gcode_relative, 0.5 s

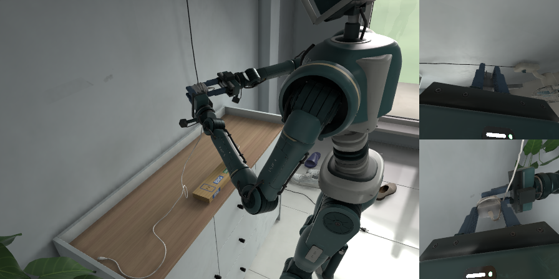R 525 -22 392, 52 86 -1, -82 49 -29, 50. L 567 36 397, 81 -50 31, -26 18 95, 19. Base. Camera -104 895 809, 49 -71 -50, -84 -53 -8

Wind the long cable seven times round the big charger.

T1 G91 G1 X0.0 Y0.0 Z0.0 A0.0 B0.0 C0.0 S40.7
T2 G91 G1 X-21.5 Y13.1 Z-7.5 A1.0 B0.0 C0.0 S59.5
